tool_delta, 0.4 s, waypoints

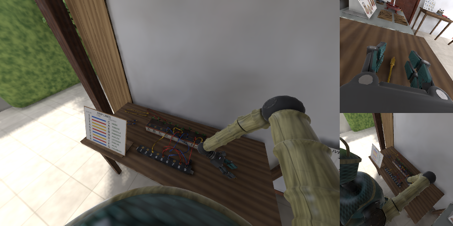R 414 797 307, 77 37 -52, -56 0 -83, 60. Base. Head 23 42. Camera 858, 0 67 75, 100 0 0

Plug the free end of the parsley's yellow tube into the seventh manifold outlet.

R497501504499503500500 B500500500
